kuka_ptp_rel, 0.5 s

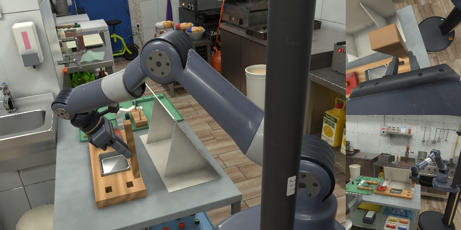R joints -47 56 53 -22 99 143, 459 307 1046, -4 -58 -81, -100 7 -1, 29. Torso joints 585. Base. Camera -389 413 1556, 86 -27 -43, -33 -94 -8

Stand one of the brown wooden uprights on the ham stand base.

PTP_REL {A1 1.25, A2 11.07, A3 -14.25, A4 -0.35, A5 2.64, A6 -1.69}
GRIP(0.0)
